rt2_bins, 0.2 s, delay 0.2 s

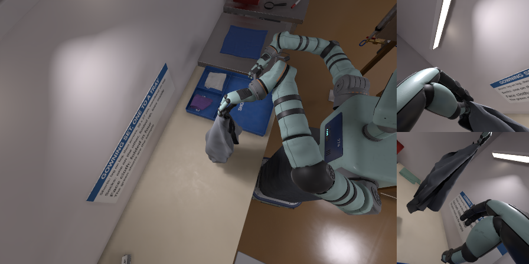R 421 -310 383, 29 40 -87, 50 71 50, 59, tips 13 4 105, 18 75 105, 3 75 105. L 519 82 652, 45 35 -82, -65 -51 -57, 0, tips 6 -32 104, 18 -39 104, 4 -46 106. Base. Camera 466 385 1213, 18 -35 -92, -96 -25 -10

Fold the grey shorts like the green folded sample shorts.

0 130 137 129 135 129 118 73 128 128 128 128 128 128 128 128 128 129 131 126 125 131 137 255 128 128 128 128 128 128 128 128 128 128 128 128
